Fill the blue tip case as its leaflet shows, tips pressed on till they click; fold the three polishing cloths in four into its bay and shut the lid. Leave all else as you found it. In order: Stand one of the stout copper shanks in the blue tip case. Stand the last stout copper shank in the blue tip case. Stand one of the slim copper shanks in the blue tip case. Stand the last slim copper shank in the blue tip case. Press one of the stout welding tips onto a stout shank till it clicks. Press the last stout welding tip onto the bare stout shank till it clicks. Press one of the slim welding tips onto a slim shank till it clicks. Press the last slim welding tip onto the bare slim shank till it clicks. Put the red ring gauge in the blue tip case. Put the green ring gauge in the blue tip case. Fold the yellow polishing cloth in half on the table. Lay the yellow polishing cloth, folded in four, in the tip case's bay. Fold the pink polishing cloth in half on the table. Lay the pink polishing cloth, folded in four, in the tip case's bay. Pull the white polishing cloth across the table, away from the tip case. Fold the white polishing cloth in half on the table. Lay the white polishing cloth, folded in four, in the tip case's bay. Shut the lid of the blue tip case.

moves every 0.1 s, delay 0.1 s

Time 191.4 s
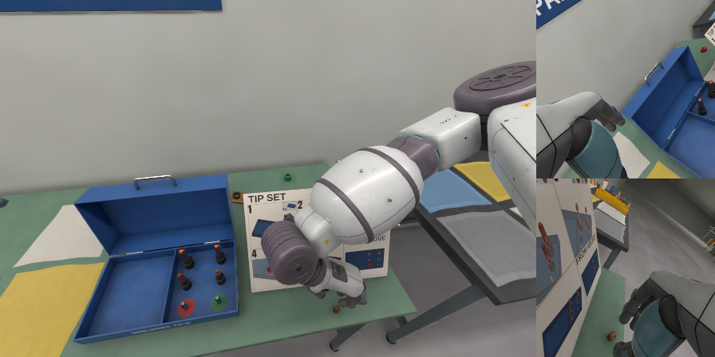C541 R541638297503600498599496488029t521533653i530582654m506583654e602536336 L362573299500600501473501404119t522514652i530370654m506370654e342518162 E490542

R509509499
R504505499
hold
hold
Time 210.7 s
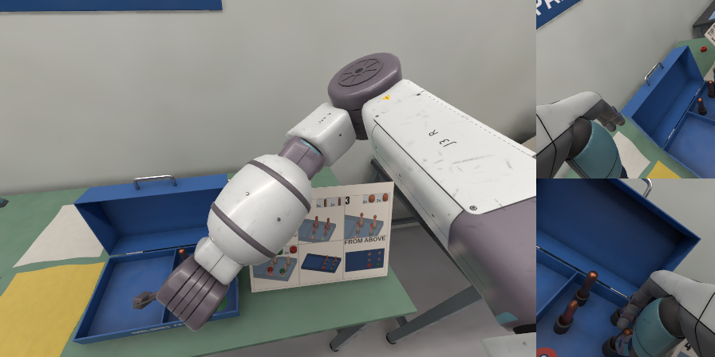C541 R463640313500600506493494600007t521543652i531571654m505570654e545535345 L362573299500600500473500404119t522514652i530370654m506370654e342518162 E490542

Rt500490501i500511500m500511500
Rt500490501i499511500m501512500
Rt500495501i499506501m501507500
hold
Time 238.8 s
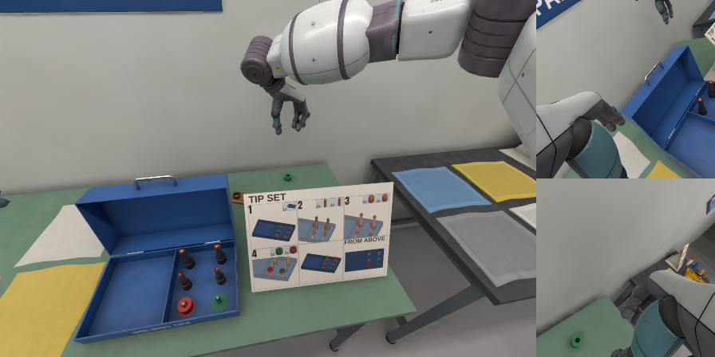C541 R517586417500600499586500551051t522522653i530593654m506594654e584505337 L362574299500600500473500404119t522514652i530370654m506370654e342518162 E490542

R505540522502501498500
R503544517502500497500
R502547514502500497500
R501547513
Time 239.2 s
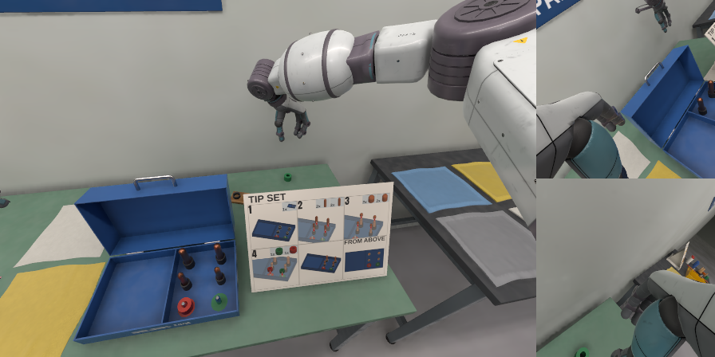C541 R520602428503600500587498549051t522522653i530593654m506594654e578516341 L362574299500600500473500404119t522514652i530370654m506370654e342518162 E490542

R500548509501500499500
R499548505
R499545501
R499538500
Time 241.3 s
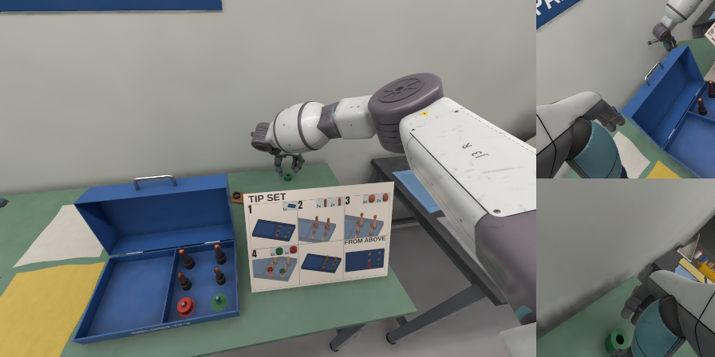C541 R521648432506600501587495549051t522522653i530593654m506594654e567542345 L362573299500600500473500404119t522514652i530370654m506370654e342518162 E490542

R500502500
R500505500
R500507500
R500506500
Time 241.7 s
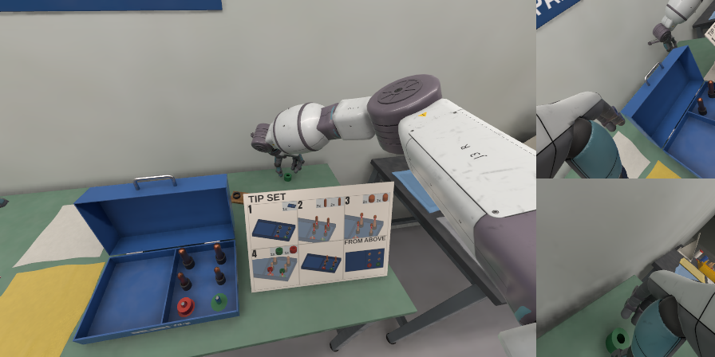C541 R521649432506600501587495549051t522522653i530593654m506594654e567543345 L362573299500600500473500404119t522514652i530370654m506370654e342518162 E490542

R500505500
R500506499
R500506499
R500506500
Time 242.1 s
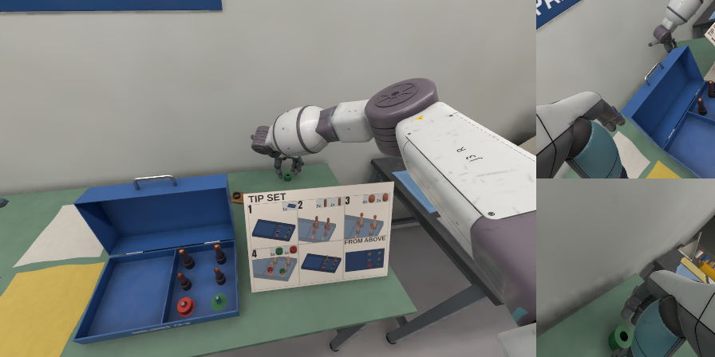C541 R521652431506600501587495549051t522522653i530593654m506594654e566545345 L362573299500600500473500404119t522514652i530370654m506370654e342518162 E490542

R500506500
R500506500
R501506500
R501505500
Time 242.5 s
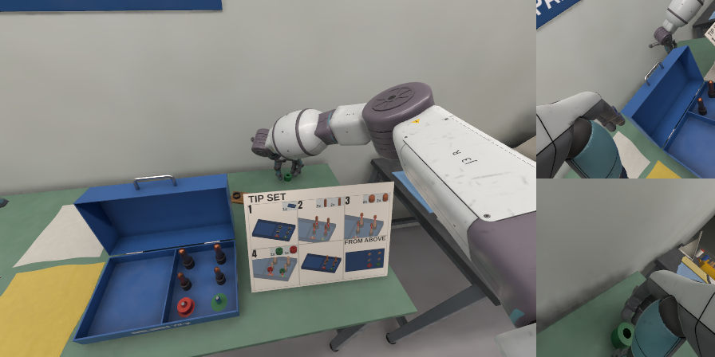C541 R521654431506600501587495549051t522522653i530593654m506594654e565546345 L362573299500600500473500404119t522514652i530370654m506370654e342518162 E490542

R500503500
hold
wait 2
Rt500505500i500497500m500497500
Rt500507500i500496500m500495500
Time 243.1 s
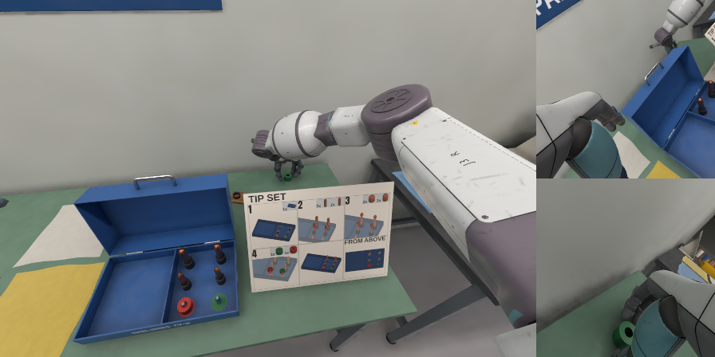C541 R521655431506600501587495549051t522522653i530593654m506594654e565547345 L362573299500600500473500404119t522514652i530370654m506370654e342518162 E490542

hold
Rt500505500i500496500m500495500
Rt500504500i500496500m500495500
Rt500504500m500495500
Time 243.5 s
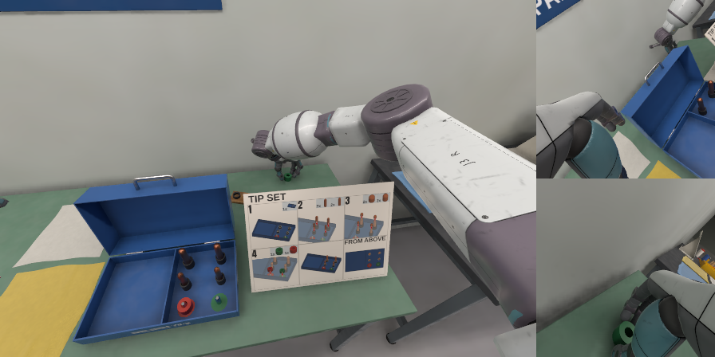C541 R521655431506600501587495549038t522530653i530588654m506587654e565547345 L362573299500600500473500404119t522514652i530370654m506370654e342518162 E490542

Rt500504500i500497500m500495500
Rt499504500i500497500m500495500
Rt499504500i500497501m499500500
Rt500499500i500497501m500501500
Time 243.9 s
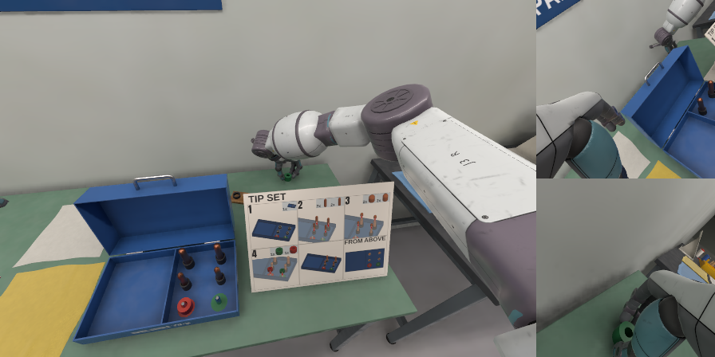C541 R521655431506600501587495549030t522533654i530584654m506583655e565547345 L362573299500600500473500404119t522514652i530370654m506370654e342518162 E490542

Ri500496500
Rt500504499i500498499m500498499
Rt500510498i499496499m500496499
Rt501512498i499496499
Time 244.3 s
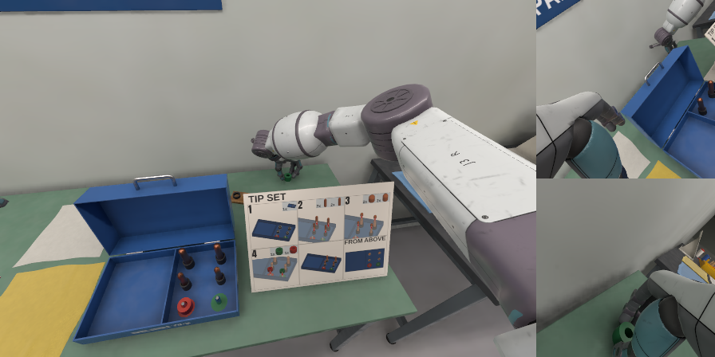C541 R521655431506600501587495549029t521533654i530582655m506583654e565547345 L362573299500600500473500404119t522514652i530370654m506370654e342518162 E490542

Rt501509498
Rt501509498i500494499
Rt500510497i500493498
Rm500496498
Rt500511497
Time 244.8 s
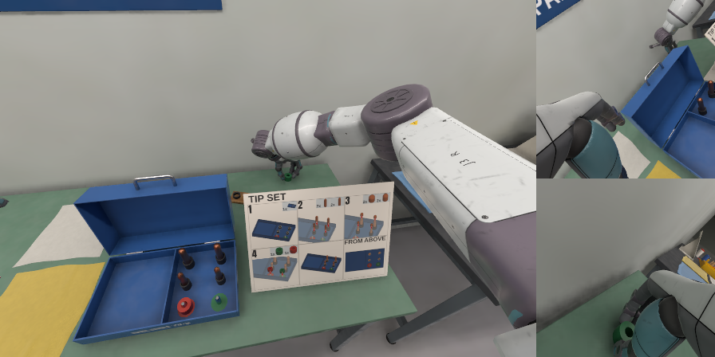C541 R521655431506600501587495549027t521535653i530582655m505583655e565547345 L362573299500600500473500404119t522514652i530370654m506370654e342518162 E490542

R500498500t501511498m501496499
R500493500
R500483500
R500472500
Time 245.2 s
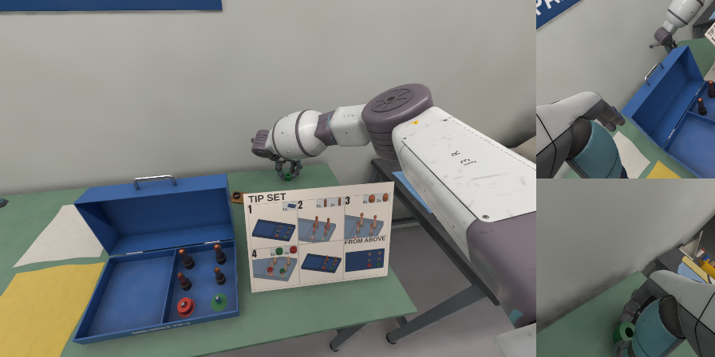C541 R521655431506600501587495549027t521535653i530582654m506583654e565547345 L362573299500600500473500404119t522514652i530370654m506370654e342518162 E490542

R500462500t501512497
R500457499t501513496i500493498m500495498
R500453499t501514496i500492498
R500453500t501514496
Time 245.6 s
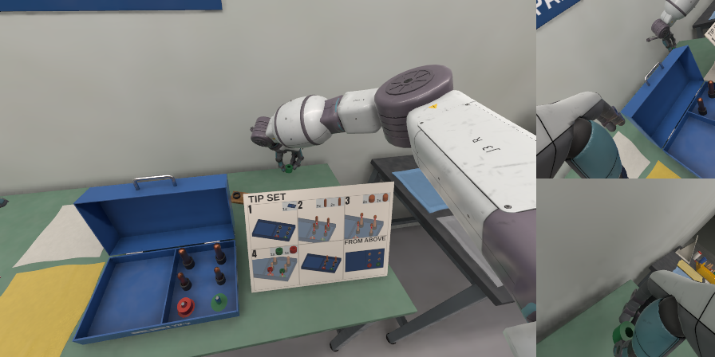C541 R521640431506600501587494549027t521535653i530582654m506583655e569538345 L362573299500600500473500404119t522514652i530370654m506370654e342518162 E490542

R500453499500500501500i499491498e508470497
R499454497
R499453493499499501500
R498455489499499501500
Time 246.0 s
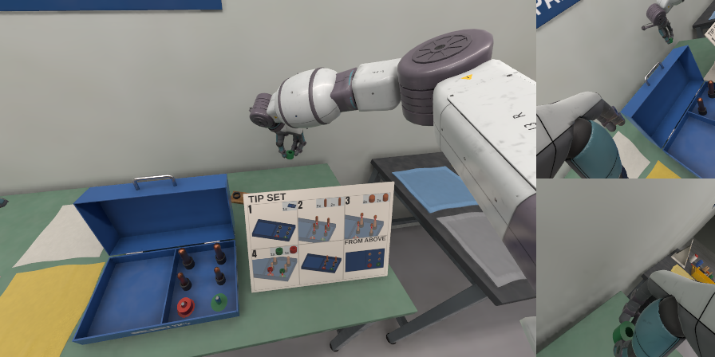C541 R521620431505600502587495549027t521535653i530582655m506583654e574525343 L362573299500600500473500404119t522514652i530370654m506370654e342518162 E490542

R498455486499499502500
R497456484499499502500
R497456483499499502500
R496458482499498502500
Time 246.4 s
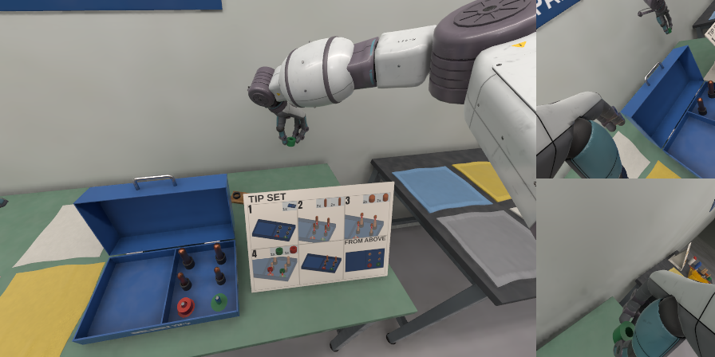C541 R520601425502600501586497551027t521535653i530582655m506583654e580514340 L362573299500600500473500404119t522514652i530370654m506370654e342518162 E490542

R495462478499498502500
R492470471499498501500e513478489
R490477465499498501500e509480491
R488482460499498500500
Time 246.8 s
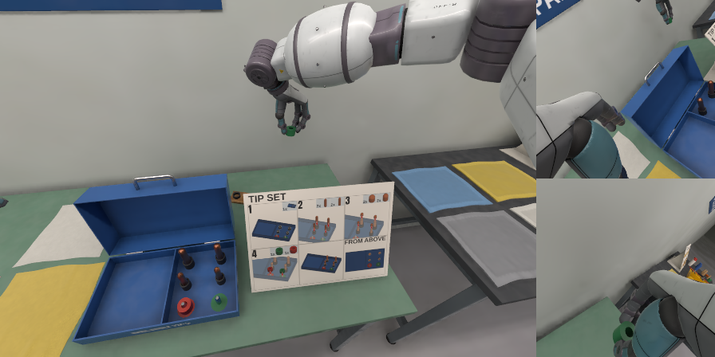C541 R518586415500600501585500553027t521535653i530582655m506583654e587504336 L362573299500600500473500404119t522514652i530370654m506370654e342518162 E490542

R487484458499498500500
R488486457499497500500
R488485457499497500500
R487485457499498500500
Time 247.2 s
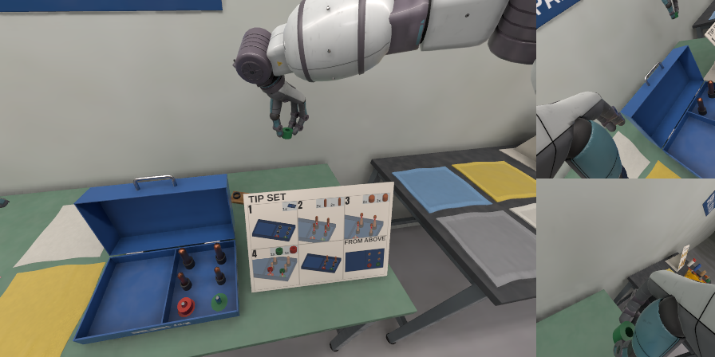C541 R513579398499600501583500556027t521535653i530582655m506583654e591498332 L362574299500600500473500404119t522514652i530370654m506370654e342518162 E490542

R487485457499498500500e501485493
R487485458499497500500e500485493
R486487457e498486494
R485490457499498500500
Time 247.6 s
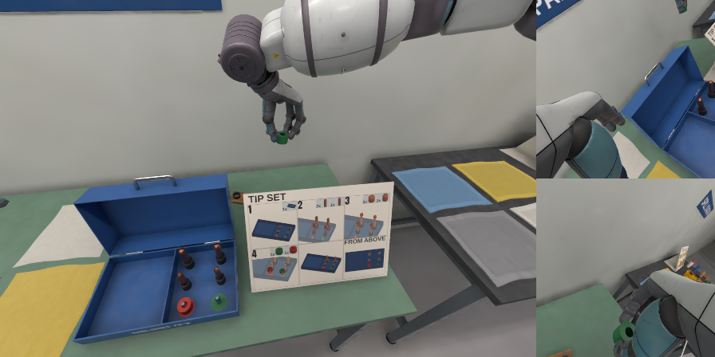C541 R508572380499600502581500559027t521535653i530582655m506583654e593492329 L362574299500600500473500404119t522514652i530370654m506370654e342518162 E490542

R483495458499497500500e491488497
R481501458498497500500e482477494
R480506458498497499500e477477495
R479506458499498499500e477485499
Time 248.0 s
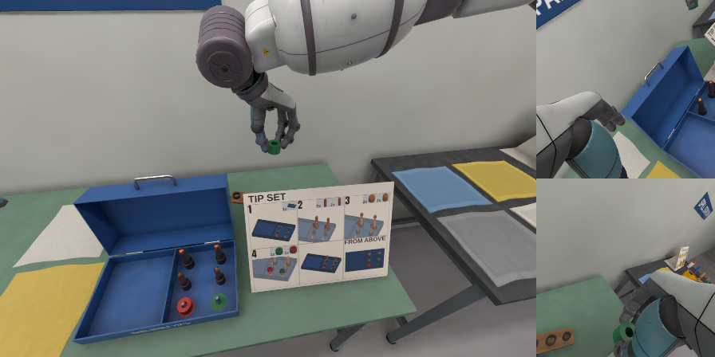C541 R501570362499600501578500562027t521535653i530582655m506583654e588485327 L362573299500600500473500404119t522514652i530370654m506370654e342518162 E490542

R478508458499498500500e478494503
R479506459499497500500
R480508459499497500500
R479507458
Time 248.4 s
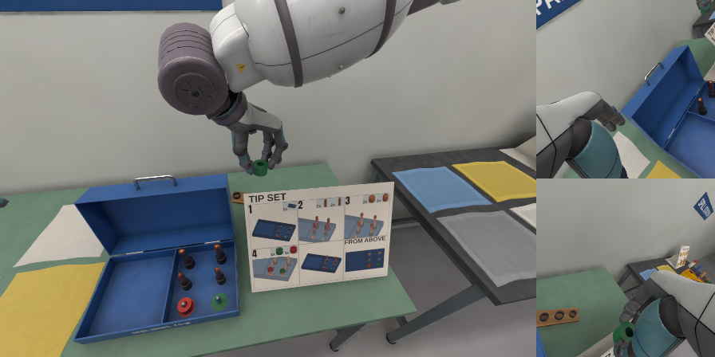C541 R493573344500600501576499565027t521535653i530582655m506583654e579481327 L362574299500600500473500404119t522514652i530370654m506370654e342518162 E490542

R478507458499498500500e469494502
R478507458499497500500
R479508459499497500500
R479509460
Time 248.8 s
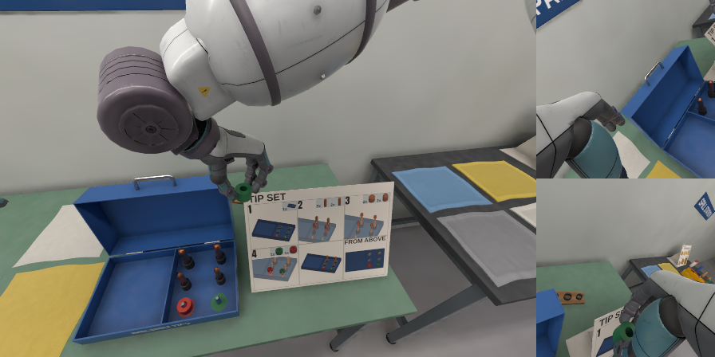C541 R484576326500600501573499568027t521535653i530582655m506583654e566479328 L362573299500600500473500404119t522514652i530370654m506370654e342518162 E490542

R481515464499499500500
R482524471e461507504
R483533476e460514506
R483537480499501501500e460519506
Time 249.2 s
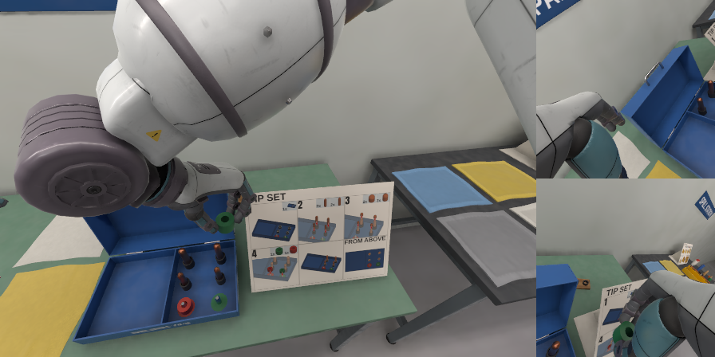C541 R476583311500600501572499569027t521535653i530582655m506583654e550480329 L362573299500600500473500404119t522514652i530370654m506370654e342518162 E490542

R484540481499502501500
R485540482500502500500
R486540483500502500500
R486540485500502500500e468541510
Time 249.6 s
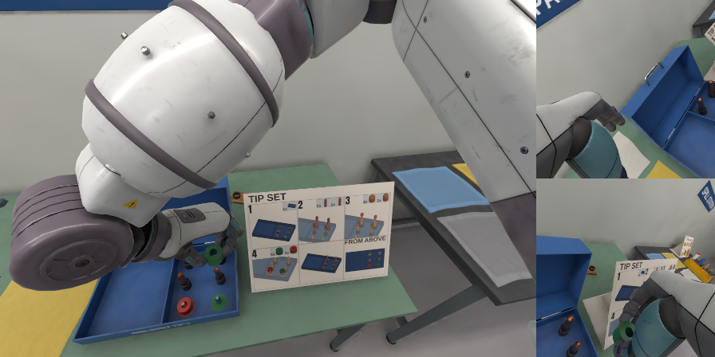C541 R470599302500600501574500568027t521535653i530582655m506583654e532489332 L362573299500600500473500404119t522514652i530370654m506370654e342518162 E490542

R489541489500502499500e480563518 Le500500499
R494544495500502498500e491581522
R498546501501502498500e496579517
R499547503501502498500e499574511
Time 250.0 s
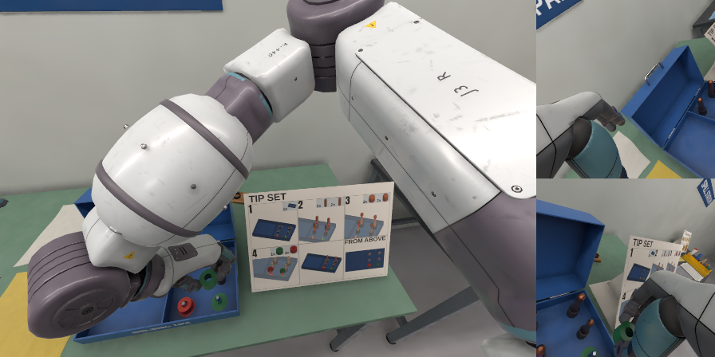C541 R465620298502600501576498565027t521535653i530582655m506583654e523522340 L362574299500600501473500404119t522514652i530370654m506370654e342518162 E490542

R499544502501501498500e499557506
R500540501501501499500e500547502
R500530501e501536500
R500520501e503527500
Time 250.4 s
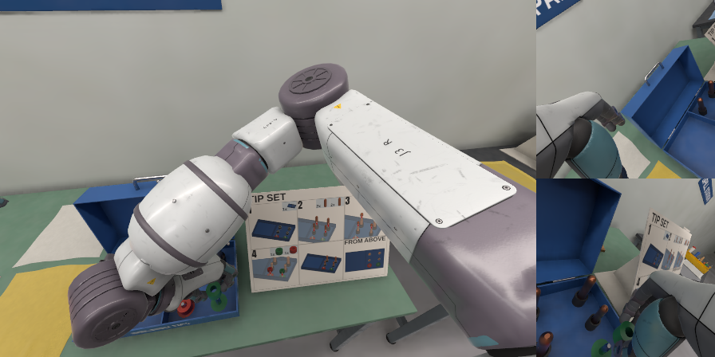C541 R465636299505600501577495564027t521535653i530582655m506583654e522540341 L362573299500600500473500404119t522514652i530370654m506370654e342518162 E490542

R500510501e503516500
R501504500
hold
hold
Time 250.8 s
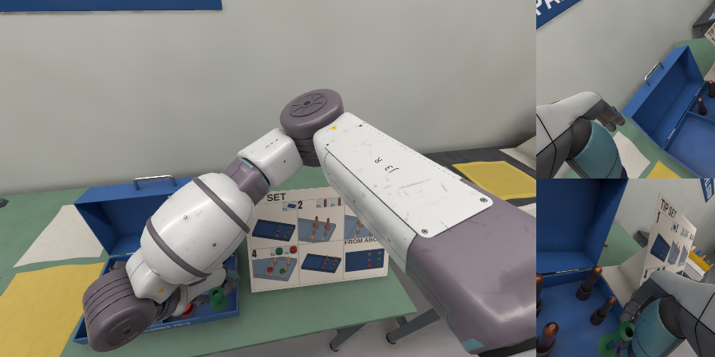C541 R465642299505600502577495563027t521535653i530582655m506583654e523548341 L362573299500600500473500404119t522514652i530370654m506370654e342518162 E490542

hold
R499500500
R499501501t501513497m500494498
R499502501501500499500
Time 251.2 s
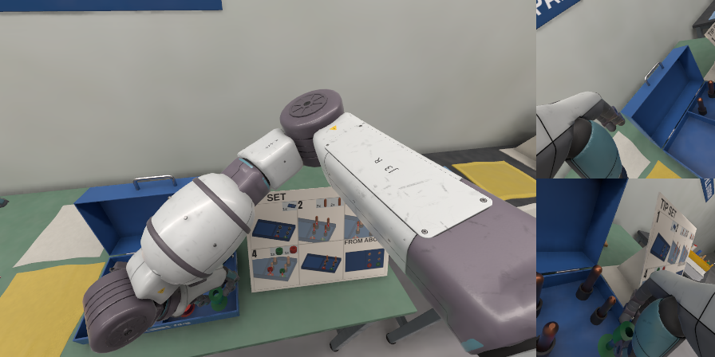C541 R465642299505600502577495564027t521535653i530582655m506583654e523548341 L362574299500600500473500404119t522514652i530370654m506370654e342518162 E490542

R499503500e500511499
R499503499e501514499
R500503500501500499500e499509499
R500503500e499506499
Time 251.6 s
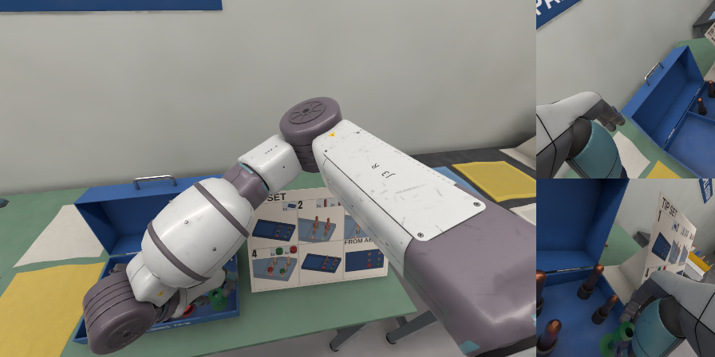C541 R464644299506600503577493563027t521535653i530582655m505582654e523552341 L362573299500600500473500404119t522514652i530370654m506370654e342518162 E490542

R499503500e501510499
R499503500e502511499
R499503500e501508500
R500502500
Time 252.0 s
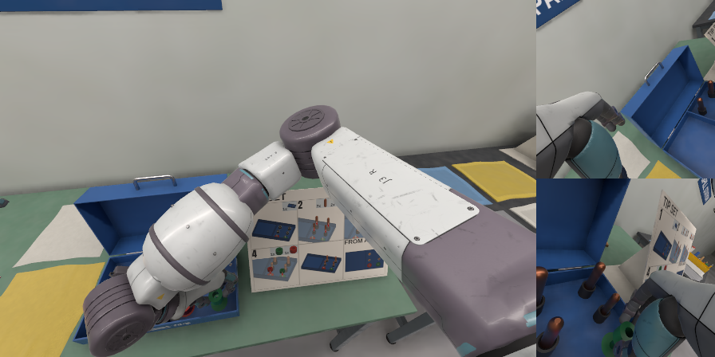C541 R464645299506600504577493563027t521535653i530582655m505582654e523556341 L362573299500600500473500404119t522514652i530370654m506370654e342518162 E490542

R500503500
R500503500
R500503500
R500503500
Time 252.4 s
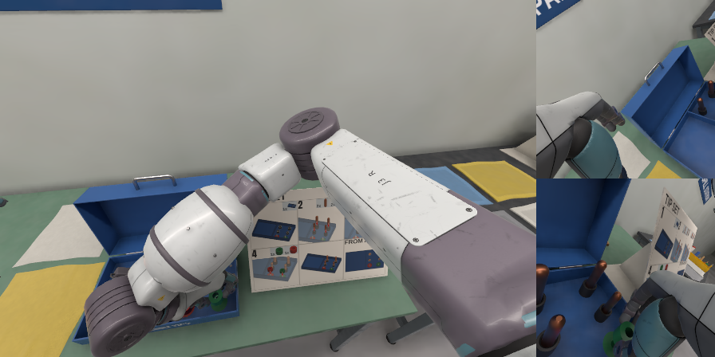C541 R464646299506600504577493563027t521535653i530582655m505582654e523556340 L362573299500600500473500404119t522514652i530370654m506370654e342518162 E490542

R500503500
R500503500
R500502500
R500503500
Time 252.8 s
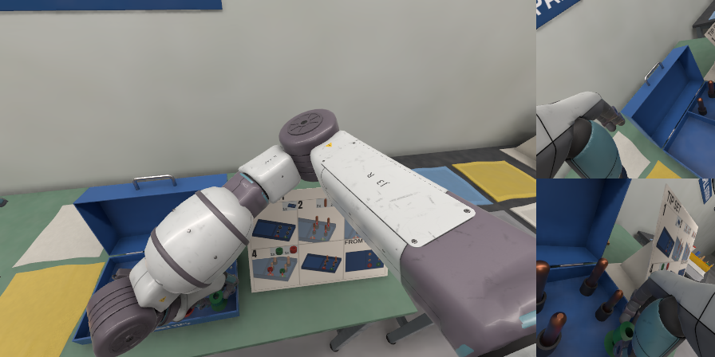C541 R464648299506600504577493563027t521535653i530582655m505582654e523557340 L362573299500600500473500404119t522514652i530370654m506370654e342518162 E490542

R500503500
R500503500
R500503500
R500503499
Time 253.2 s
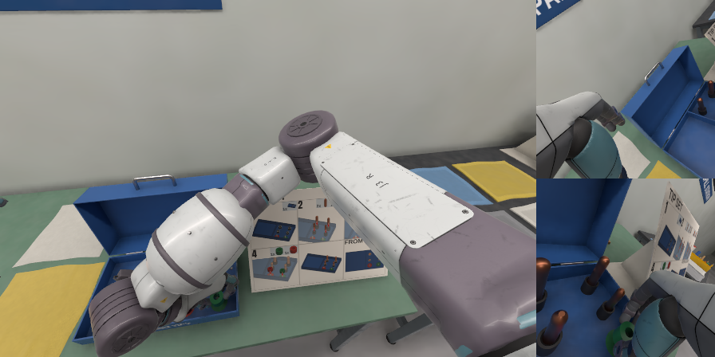C541 R464649299506600504577493563027t521535653i530582655m505582654e523558340 L362573299500600500473500404119t522514652i530370654m506370654e342518162 E490542

R500503499
R500503500
R500503500
R500503500
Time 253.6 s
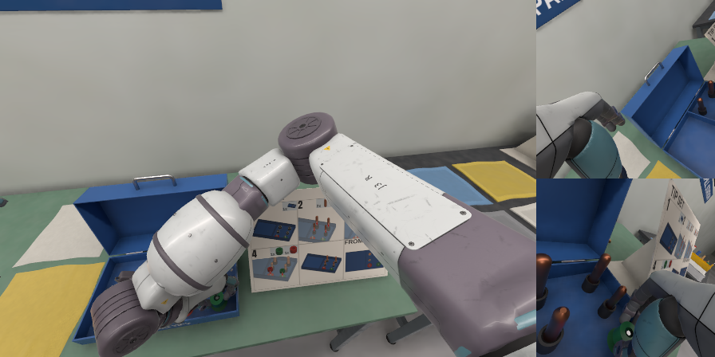C541 R464650299506600504577493563027t521535653i530582655m505582654e523559340 L362573299500600500473500404119t522514652i530370654m506370654e342518162 E490542

R500503500
R500502500
R500502500
R500502500
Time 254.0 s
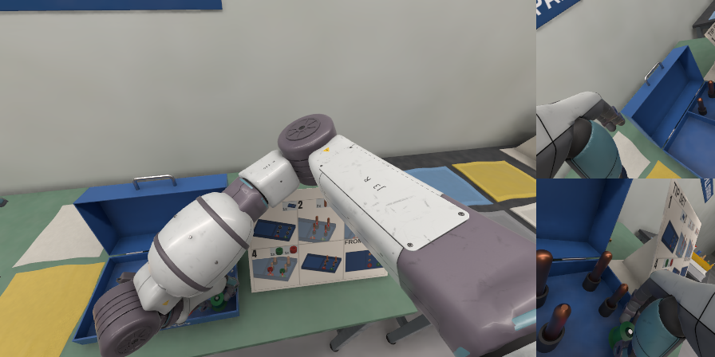C541 R464652299506600504577493563027t521535653i530582655m505582654e523559340 L362573299500600500473500404119t522514652i530370654m506370654e342518162 E490542

hold
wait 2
R500500500t500507499i500496499m500497499
Rt500501500i500499500m500499500
Rt500499500i500501500m500501500
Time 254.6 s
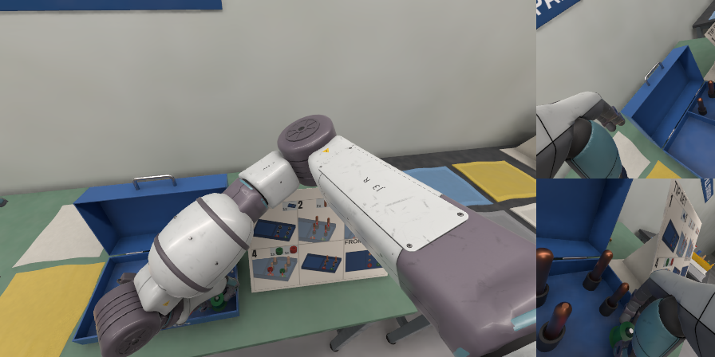C541 R464652299506600504577493563027t521535653i530582655m505582654e522560340 L362573299500600500473500404119t522514652i530370654m506370654e342518162 E490542

hold
Ri500501500m500502500
Rt500499500i500501500m500502500
Rt500498500i500503500m500504500
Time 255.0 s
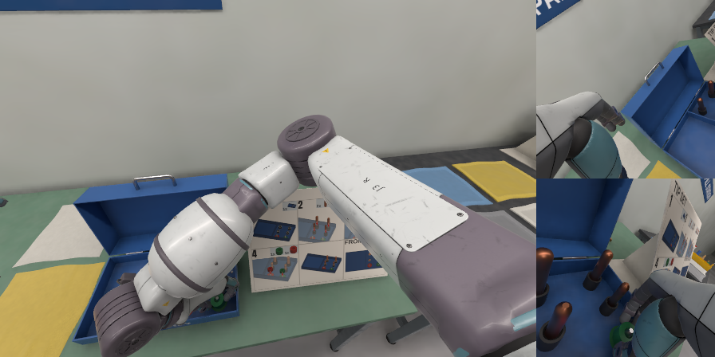C541 R464652299506600504577493563030t521533654i530583655m505583654e522560340 L362573299500600500473500404119t522514652i530370654m506370654e342518162 E490542

Rt500497500m500505500
Rt500498500
Rm500505500
hold
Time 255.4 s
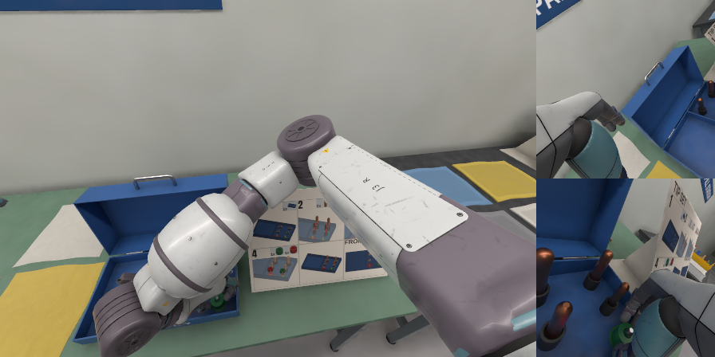C541 R464652299506600504577493563035t521530653i530586655m506585653e522560340 L362573299500600500473500404119t522514652i530370654m506370654e342518162 E490542

Ri500499500m500505501
hold
Rm499506502
hold
R502499501
R502495501
R502489501
R502481500
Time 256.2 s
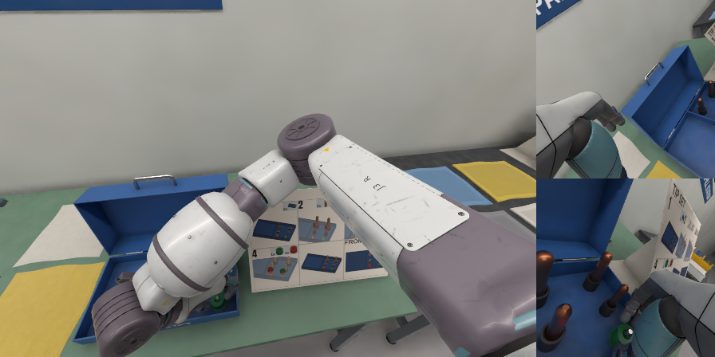C541 R464651299506600504577493563035t521530653i530585655m505587654e522559340 L362573299500600500473500404119t522514652i530370654m506370654e342518162 E490542

R501474500500499500500m500501500e501476503
R500469501499498501500m501496500e499464503
R500467503498495502500m501495499e501450503
R502468505497492503500e508452503
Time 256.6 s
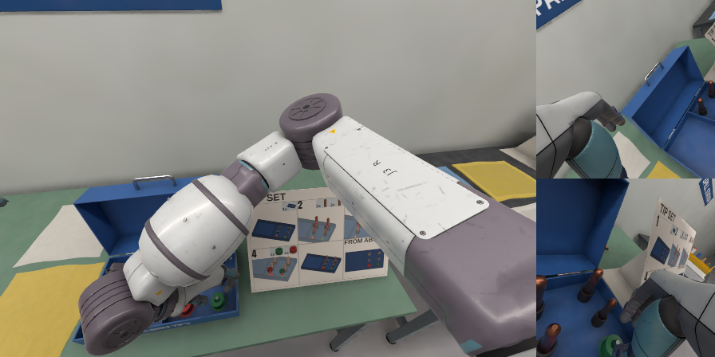C541 R464640299505600503576494565036t521530653i530585655m505588655e523550341 L362573299500600500473500404119t522514652i530370654m506370654e342518162 E490542

R503470507498489503500
R505476506498487503500
R505481507498485502500
R505486507499484501500
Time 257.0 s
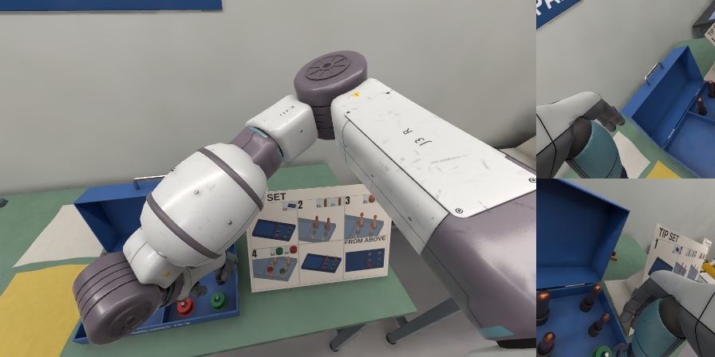C541 R465628302500600501563499577035t521530653i530585655m506586654e528533343 L362573299500600500473500404119t522514652i530370654m506370654e342518162 E490542

R504489506500483500500
R504489505500482500500
R504489506500482500500
R505489506500483500500
